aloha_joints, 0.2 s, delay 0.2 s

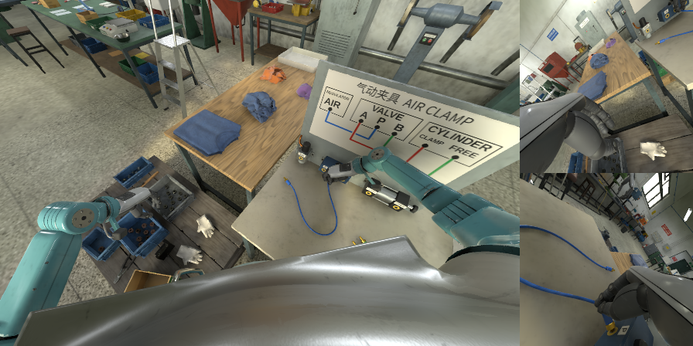R joints 21 47 -31 62 95 -56 -94, 427 -390 67, 14 -5 -99, 35 94 0, 0, tips 15 46 123, 24 49 125, 9 58 128. L joints -7 35 0 116 42 -66 -11, 378 302 165, 0 -1 -100, -91 42 0, 20, tips 15 -29 124, 23 -64 126, 6 -64 126. Torso joints 491. Base. Camera 89 -11 716, 56 -10 -83, -18 -98 0
[-0.127, 0.608, 0.002, 2.021, 0.737, -1.154, -0.188, 0.21, 0.015, -0.029, 0.124, 0.023, -0.064, 0.126, 0.006, -0.064, 0.126, 0.366, 0.821, -0.533, 1.085, 1.659, -0.970, -1.642, 0.00, 0.015, 0.046, 0.123, 0.024, 0.049, 0.125, 0.009, 0.058, 0.128, 0.491, 0.000, 0.000, 0.000]

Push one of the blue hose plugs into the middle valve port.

[-0.120, 0.606, -0.004, 2.019, 0.732, -1.158, -0.185, 0.21, 0.015, -0.029, 0.125, 0.023, -0.064, 0.126, 0.006, -0.065, 0.126, 0.368, 0.826, -0.520, 1.072, 1.662, -0.959, -1.658, 0.00, 0.017, 0.057, 0.119, 0.022, 0.041, 0.123, 0.006, 0.045, 0.122, 0.491, 0.000, 0.000, 0.000]
